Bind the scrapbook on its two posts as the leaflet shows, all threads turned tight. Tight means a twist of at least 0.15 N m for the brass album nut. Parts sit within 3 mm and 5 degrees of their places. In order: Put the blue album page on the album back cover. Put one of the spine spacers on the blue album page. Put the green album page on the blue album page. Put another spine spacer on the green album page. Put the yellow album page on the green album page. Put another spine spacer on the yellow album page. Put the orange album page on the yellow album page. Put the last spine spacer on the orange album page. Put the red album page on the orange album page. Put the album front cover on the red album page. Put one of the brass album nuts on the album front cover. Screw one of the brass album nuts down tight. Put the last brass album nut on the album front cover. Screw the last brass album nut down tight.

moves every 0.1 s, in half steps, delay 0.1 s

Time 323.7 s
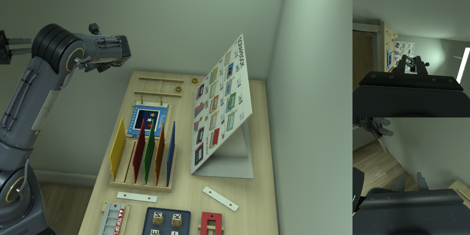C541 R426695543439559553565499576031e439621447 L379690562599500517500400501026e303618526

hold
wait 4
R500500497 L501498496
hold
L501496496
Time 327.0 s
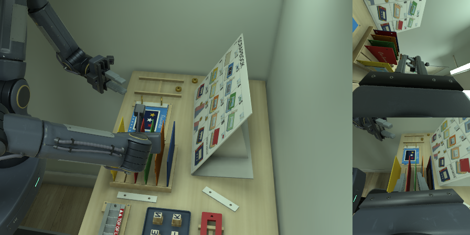C541 R482694453502557582600499499031e417622381 L467689501576500435500400500026e391618537

B501500468
B501500477
B500500487
hold
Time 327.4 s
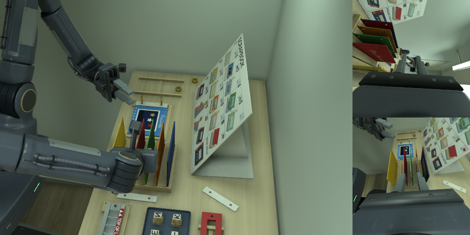C541 R483694440510557582599499489031e411622376 L472689490569500427500400500026e401618533

hold
hold
R499498499
hold
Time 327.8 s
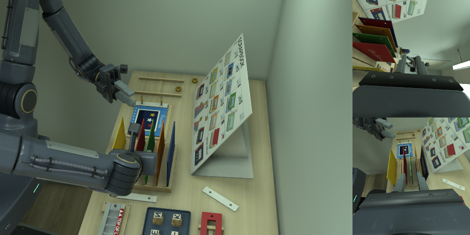C541 R483694439511557581599499488031e410622375 L473689489568500427500400500026e401618533

hold
R496514496500500500484
R494530494500498500500
R496546501
R497550509501498499500
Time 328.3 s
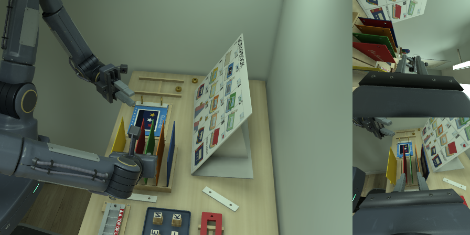C541 R483697439510557581599499488029e411623375 L473689489568500427500400500026e401618533

R499542516500498500500
R499524516
R499508513
hold
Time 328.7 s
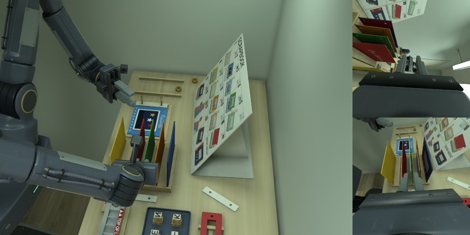C541 R483706442509557582599499490015e416627376 L473689489568500427500400500026e401618533

hold
hold
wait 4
R502506507501498499500
R505514518501496499500
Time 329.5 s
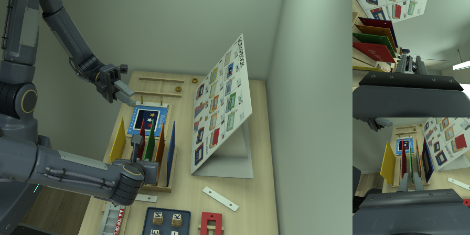C541 R483706442509557582599499490015e416628376 L473689489568500427500400500026e401618533

R505520527500496500500
R502520530
R499518527
R500514523
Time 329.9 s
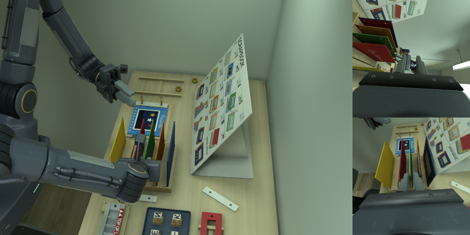C541 R484711448507557582600499492015e419631379 L473690489568500427500400500026e401618533

R499508513
hold
hold
R499498499
R499498499500500500485
